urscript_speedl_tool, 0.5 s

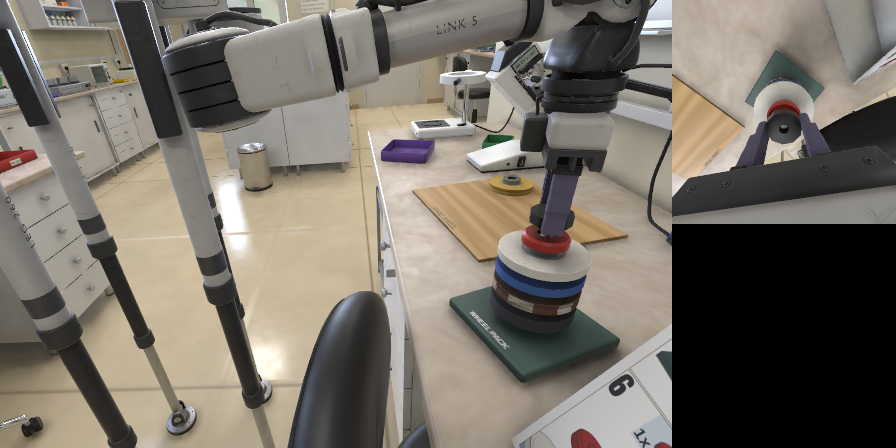R 237 204 370, 0 100 0, -40 0 -91, 43. Base. Camera 1140, -4 47 88, 100 8 0

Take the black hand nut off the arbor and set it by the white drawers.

speedl(in_tool([-0.031, -0.024, -0.061, 0.00, 0.00, -0.01]), a=5)
rq_move(178)
set_base([0.000, 0.000, 0.000])
